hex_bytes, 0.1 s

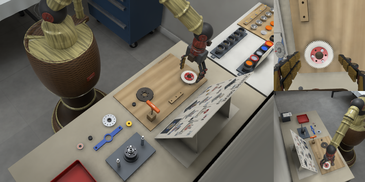R 293 984 788, 0 100 -1, -69 0 73, 102. Base. Camera 1039, 1 83 56, 100 -1 0

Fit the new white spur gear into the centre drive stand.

8008008007FE7F88013A1800800800
